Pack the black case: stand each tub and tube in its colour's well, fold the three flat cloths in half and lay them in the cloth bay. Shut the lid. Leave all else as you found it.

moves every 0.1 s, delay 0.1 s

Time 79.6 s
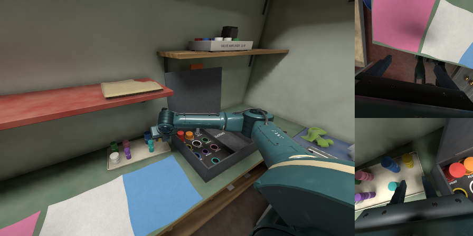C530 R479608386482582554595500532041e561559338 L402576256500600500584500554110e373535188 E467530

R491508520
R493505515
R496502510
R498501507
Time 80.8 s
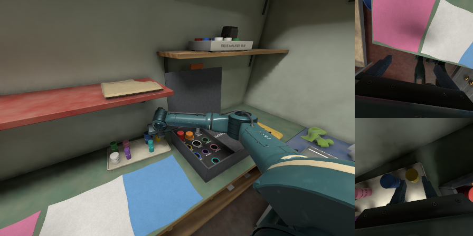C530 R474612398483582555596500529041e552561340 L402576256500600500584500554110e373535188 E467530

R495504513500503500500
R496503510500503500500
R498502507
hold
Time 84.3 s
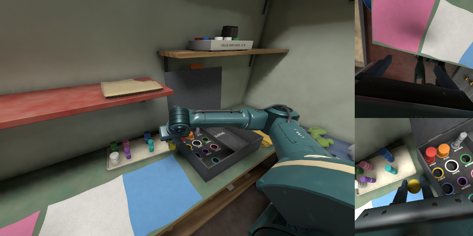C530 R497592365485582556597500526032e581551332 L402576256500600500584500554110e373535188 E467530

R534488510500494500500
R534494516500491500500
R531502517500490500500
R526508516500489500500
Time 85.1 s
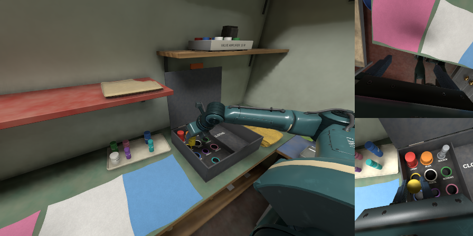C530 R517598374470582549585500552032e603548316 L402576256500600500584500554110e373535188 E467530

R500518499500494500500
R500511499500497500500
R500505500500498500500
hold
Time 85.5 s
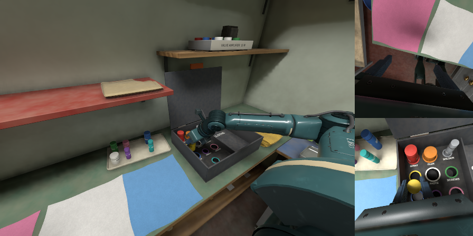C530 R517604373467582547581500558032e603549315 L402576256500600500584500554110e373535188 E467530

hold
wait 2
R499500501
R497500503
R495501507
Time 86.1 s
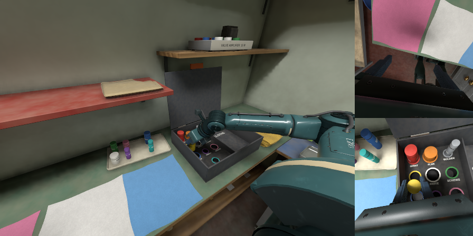C530 R517604374467582547581500558032e602549316 L402576256500600500584500554110e373535188 E467530

R493501510
R492502511
R493502511
R494503509
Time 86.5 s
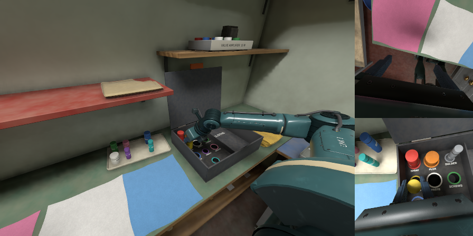C530 R514605379467582547581500558032e599551319 L402576256500600500584500554110e373535188 E467530

R496503507
R497502504
hold
R500501500
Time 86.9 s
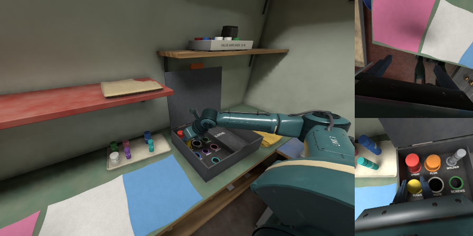C530 R512606381467582547581500558032e597551321 L402576256500600500584500554110e373535188 E467530

hold
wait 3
R500501500
R500503500
R500505500
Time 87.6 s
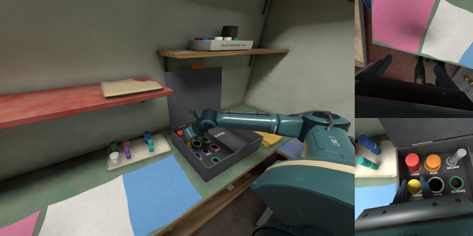C530 R513607381467582547581500558032e597552321 L402576256500600500584500554110e373535188 E467530

R500504500
R500502500
R500501500
hold
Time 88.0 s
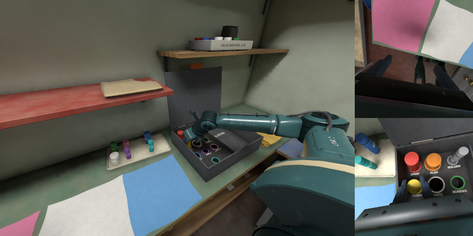C530 R513608381467582547581500558032e597552321 L402576256500600500584500554110e373535188 E467530

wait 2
R500501500
R500502500
R500505500
R500507499
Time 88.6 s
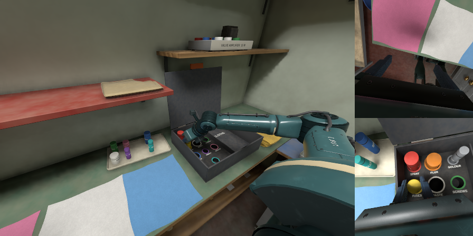C530 R513609381467582547581500558032e597552321 L402576256500600500584500554110e373535188 E467530

R500507499
R500507500
R500505500
R500503500
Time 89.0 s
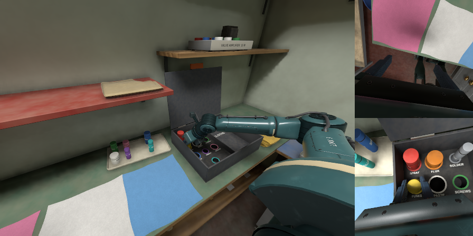C530 R513612381467582547581500558032e597553321 L402576256500600500584500554110e373535188 E467530

hold
hold
hold
R500500500500500500510
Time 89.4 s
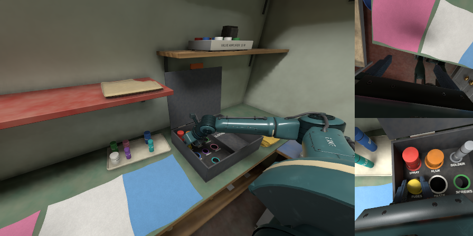C530 R513613381467582547581500558032e597553321 L402576256500600500584500554110e373535188 E467530

R500500500500500500504
hold
hold
hold
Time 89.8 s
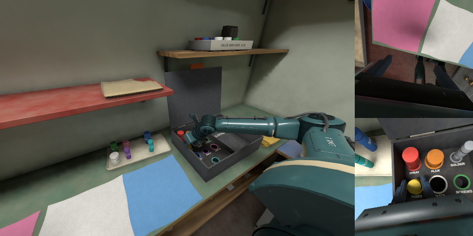C530 R513613381467582547581500558036e597553321 L402576256500600500584500554110e373535188 E467530

hold
R501498499
R502494498
R503489496
R504485494500501500500
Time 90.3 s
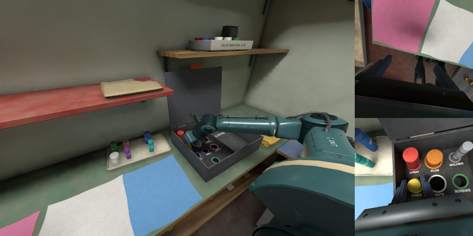C530 R513610379467582547581500558036e598552320 L402576256500600500584500554110e373535188 E467530

R505482493500503500500
R505480493500505500500
R503481493500508500500
R499482492500510500504
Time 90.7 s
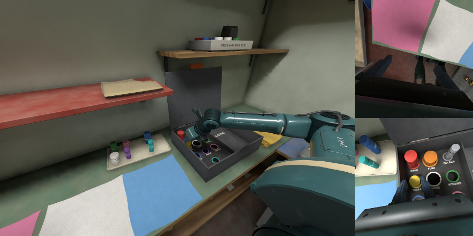C530 R515602376470582549586500552036e600550318 L402576256500600500584500554110e373535188 E467530

R490486490500509500500e491497509
R481491490500507500508
R471496489500505500500
R463500488500502499503
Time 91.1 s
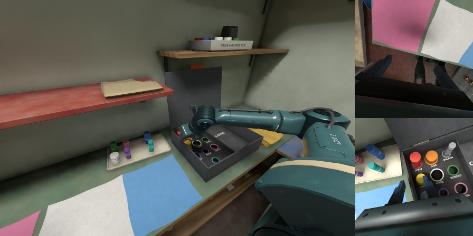C530 R507597372476582552591500542047e593550324 L402576256500600500584500554110e373535188 E467530

R458501488
R457502488500500500500
R457502488
R457503489
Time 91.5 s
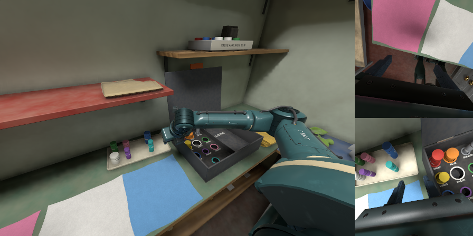C530 R488598366476582552591500541050e577554334 L402576256500600500584500554110e373535188 E467530

R457503490
R456504489e456502512
R456504489
R457503490
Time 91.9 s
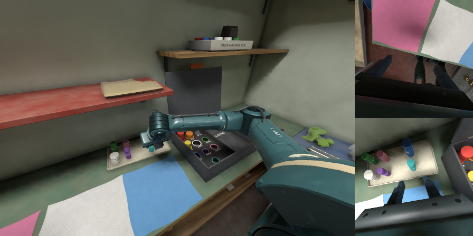C530 R469600362476582552591500541050e557556340 L402576256500600500584500554110e373535188 E467530

R457503489
R457503489
R456503489
R457504490
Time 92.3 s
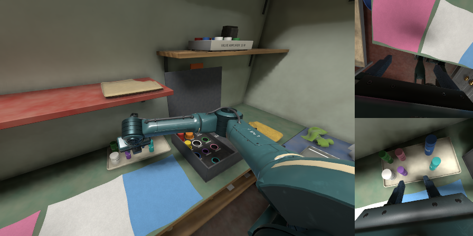C530 R450601357477582552591500541050e537558340 L402576256500600500584500554110e373535188 E467530

R460505492
R465506494
R471508498
R477510503
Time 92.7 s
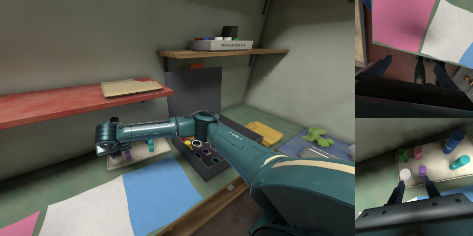C530 R434604355477582552591500541050e521559336 L402576256500600500584500554110e373535188 E467530

R483511506
R488510506
R492507505
R495505503
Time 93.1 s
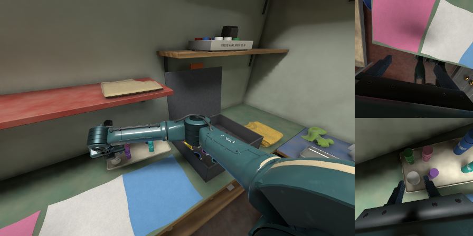C530 R428608358477582552591500541050e516561334 L402576256500600500584500554110e373535188 E467530

hold
hold
R500500500
hold
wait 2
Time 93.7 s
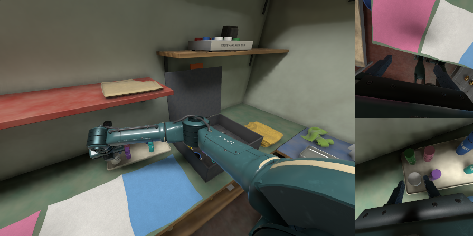C530 R427609358476582552591500541050e516561334 L402576256500600500584500554110e373535188 E467530

R500502501
R499504503
R498508505
R497511506
R497512506
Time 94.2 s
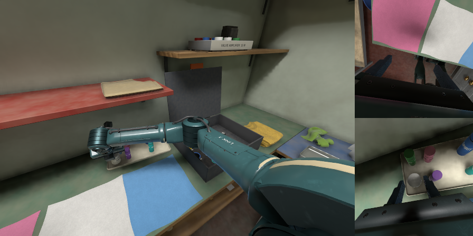C530 R427612360477582552591500541050e515563333 L402576256500600500584500554110e373535188 E467530

R497511506
R498509505
R499506504
hold
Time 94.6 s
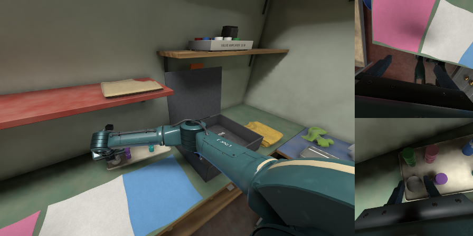C530 R426616362477582552591500541050e514564332 L402576256500600500584500554110e373535188 E467530

hold
hold
R500500500500500500494
hold
R500500500500500500494
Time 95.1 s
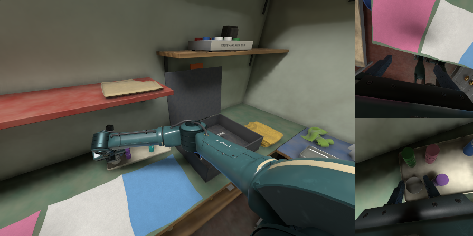C530 R426616362476582552591500541044e514564332 L402576256500600500584500554110e373535188 E467530

hold
R500500500500500500494
hold
R500500500500500500494
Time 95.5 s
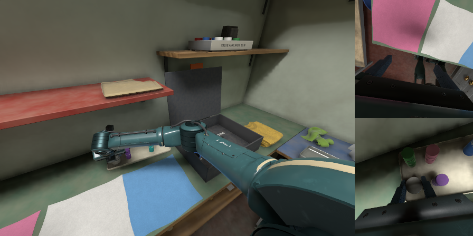C530 R426616362476582552591500541038e514564332 L402576256500600500584500554110e373535188 E467530

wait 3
R500498500
R501496499
R502493497
R503491494
R506489487
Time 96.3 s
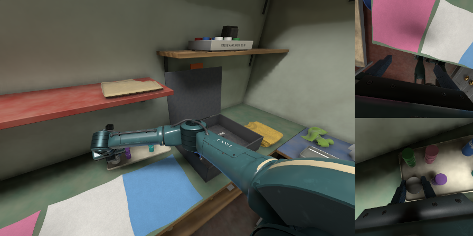C530 R426614361476582552591500542038e515563333 L402576256500600500584500554110e373535188 E467530

R510489480
R514490474
R517491472
R522492477
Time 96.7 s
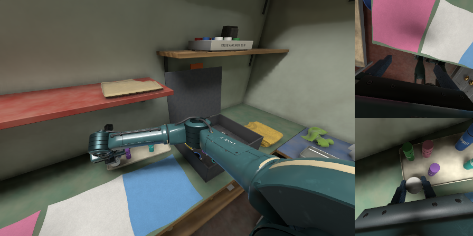C530 R431610352476582552591500542038e519563335 L402576256500600500584500554110e373535188 E467530

R528491484
R534490492e529493510
R539489499
R542489504
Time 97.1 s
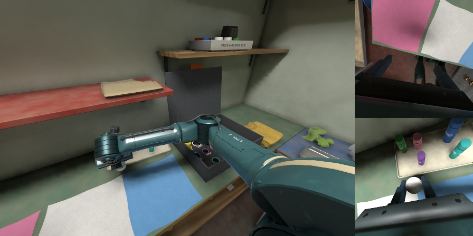C530 R444605346476582552591500542038e532560339 L402576256500600500584500554110e373535188 E467530

R542489506
R543489507
R543489507
R542489509
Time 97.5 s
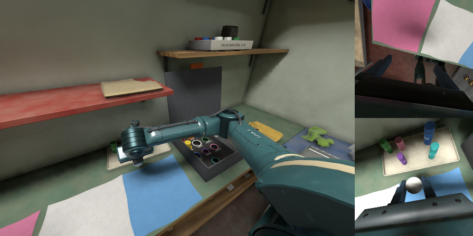C530 R463600348476582552591500542038e551557340 L402576256500600500584500554110e373535188 E467530

R541490512
R540490515
R539490517
R539491519
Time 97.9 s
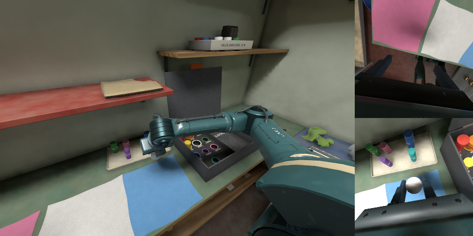C530 R481596353476582552591500542038e571554336 L402576256500600500584500554110e373535188 E467530

R539492520
R538492520
R538494520
R538496522
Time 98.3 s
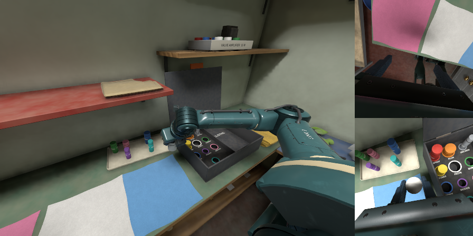C530 R498592362476582552591500542038e588550328 L402576256500600500584500554110e373535188 E467530

R538498523
R537499523
R536501522
R533505520
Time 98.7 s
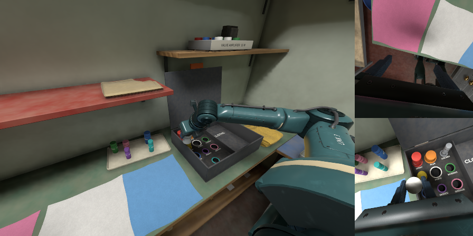C530 R515591372476582552591500542038e601548318 L402576256500600500584500554110e373535188 E467530

R529510517
R522518512
R516523508
R512525505
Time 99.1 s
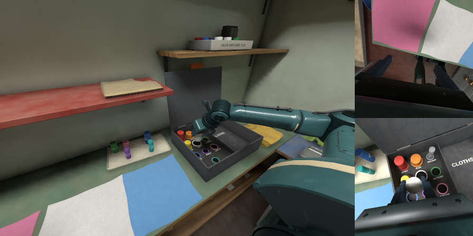C530 R527597378476582552591500542038e605547313 L402576256500600500584500554110e373535188 E467530

R508522502
R505516501
R503510501
hold
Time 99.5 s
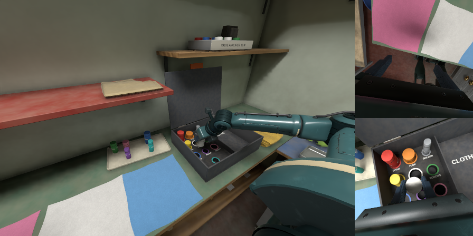C530 R530606379476582553591500542038e606548312 L402576256500600500584500554110e373535188 E467530

R500501500
R500500499
hold
hold
R500500500
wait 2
R499500502
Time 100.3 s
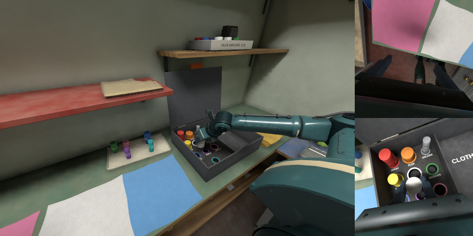C530 R530607379476582553591500542038e606548312 L402576256500600500584500554110e373535188 E467530

R498501504
R497501508
R496502511
R494502513
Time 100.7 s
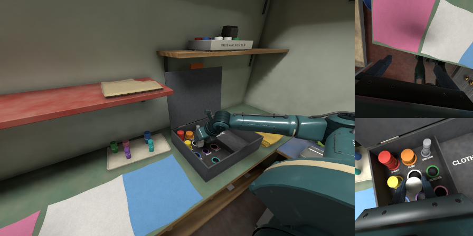C530 R529607383476582552591500542038e604549314 L402576256500600500584500554110e373535188 E467530

R494502514
R495502512
R497502508
R498502504
